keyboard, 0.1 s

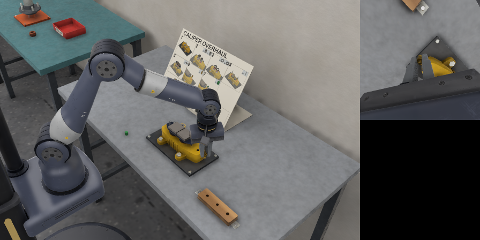R 90 943 942, 0 100 1, -99 0 -16, 12. Base. Camera 1043, 0 64 76, 100 0 0

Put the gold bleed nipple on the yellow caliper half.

> a3 w10 q11 x12
